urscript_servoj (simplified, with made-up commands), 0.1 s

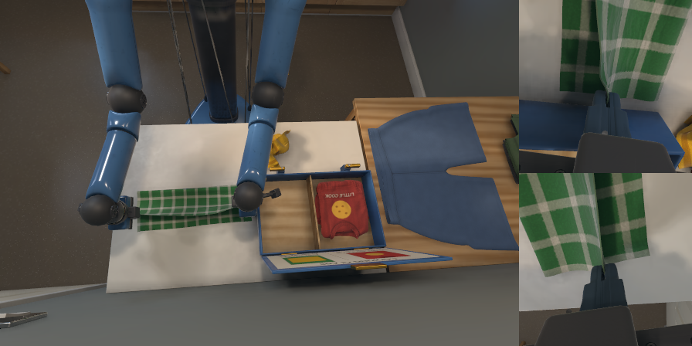R joints 6 31 67 -1 -105 -96, 590 -273 61, -12 0 -99, 99 0 -12, 2. L joints -13 30 70 2 -106 -76, 572 93 62, -11 0 -99, -99 0 11, 2. Torso joints 682. Base. Camera 751 64 947, -31 9 -95, 6 100 7
right: servoj([0.1073, 0.5424, 1.1718, -0.0129, -1.8287, -1.6839])
right: rq_move(250)
left: servoj([-0.2327, 0.5182, 1.2165, 0.0285, -1.8454, -1.3285])
left: rq_move(250)
set_torso([0.682])
set_base([0.000, 0.000, 0.0000])

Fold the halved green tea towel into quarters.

right: servoj([0.1037, 0.6227, 0.9972, -0.0162, -1.7853, -1.6798])
right: rq_move(253)
left: servoj([-0.2244, 0.5929, 1.0524, 0.0379, -1.8113, -1.3369])
left: rq_move(255)
set_base([0.000, 0.000, -0.0003])
